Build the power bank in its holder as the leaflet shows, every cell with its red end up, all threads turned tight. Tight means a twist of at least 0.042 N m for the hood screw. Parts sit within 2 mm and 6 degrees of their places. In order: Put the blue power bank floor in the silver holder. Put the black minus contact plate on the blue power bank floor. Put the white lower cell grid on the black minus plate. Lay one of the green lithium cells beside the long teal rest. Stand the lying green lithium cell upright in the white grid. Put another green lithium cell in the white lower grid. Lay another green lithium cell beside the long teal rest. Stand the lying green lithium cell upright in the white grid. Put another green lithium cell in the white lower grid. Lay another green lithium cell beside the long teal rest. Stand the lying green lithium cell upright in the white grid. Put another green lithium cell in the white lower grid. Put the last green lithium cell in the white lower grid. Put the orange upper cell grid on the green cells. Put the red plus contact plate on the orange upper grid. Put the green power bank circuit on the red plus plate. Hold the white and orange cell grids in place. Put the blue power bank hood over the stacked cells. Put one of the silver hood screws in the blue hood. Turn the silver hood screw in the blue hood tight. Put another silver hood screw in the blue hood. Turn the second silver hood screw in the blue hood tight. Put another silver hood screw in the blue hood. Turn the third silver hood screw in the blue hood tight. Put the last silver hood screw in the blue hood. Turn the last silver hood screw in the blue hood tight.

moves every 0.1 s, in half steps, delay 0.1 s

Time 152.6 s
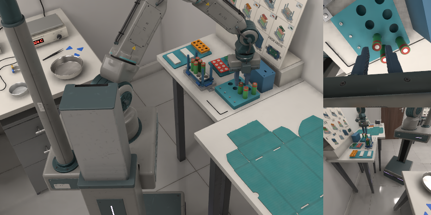C544 R560759538500600500600500508028e493644529

R500516500
R500506500
hold
hold
R500500500499500498472
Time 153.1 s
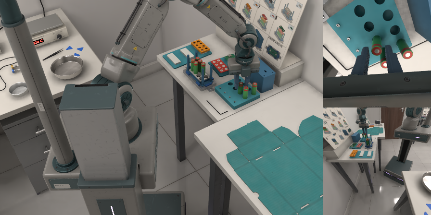C544 R560761538500600500600500508028e494645530

hold
hold
R500498500
R500490500
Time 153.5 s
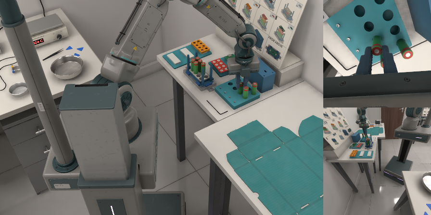C544 R560761538500600500600500508017e493645530

R500478500
R500458500
R498438501500502500500
R485428509501506502500e461468492
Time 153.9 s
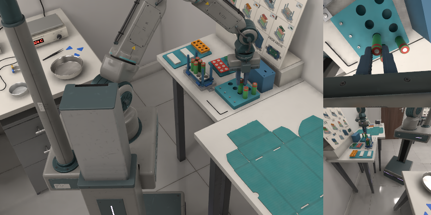C544 R560753538501600500600499507017e490640528

R464430523501512502500
R443438538500518500500
R426448550500520500500
R416460557498520501500
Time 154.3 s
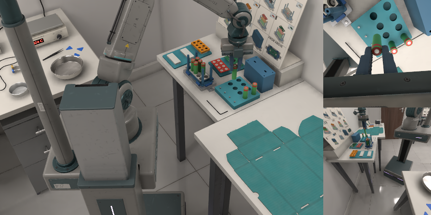C544 R549740545501600501600499496017e477633527

R413470558498520501500
R413476558500520500500
R414484558501518502500e435484504
R423494552501516502500
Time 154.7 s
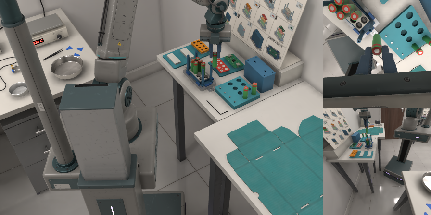C544 R530734557500600500598500482017e462628527

R437504545500514500500
R456512529500510500500
R475520516500508500500
R488532508
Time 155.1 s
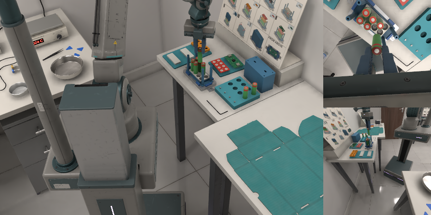C544 R520737564501600500596499474017e456628529

R495544504
R500556500
R502564499
R500560500
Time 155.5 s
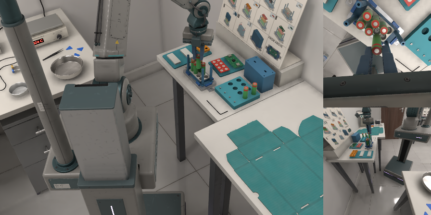C544 R520748564500600500596500473017e459632534

R500544500
R499524498
hold
R500502500
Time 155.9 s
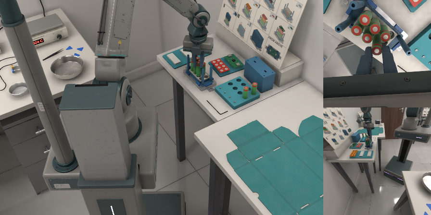C544 R520754564500600500596500473017e461635537

hold
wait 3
R500500500503500501500
R501504502
R501508502e501506506
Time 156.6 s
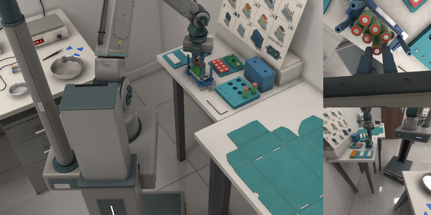C544 R520755564500600501596500473017e462635536

R501510502e498508510
R500510500
R499510498
R500510500
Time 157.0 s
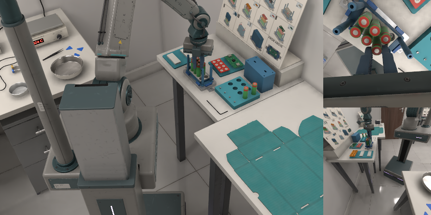C544 R520757565500600501596500473017e462636538

hold
R500500500
hold
hold
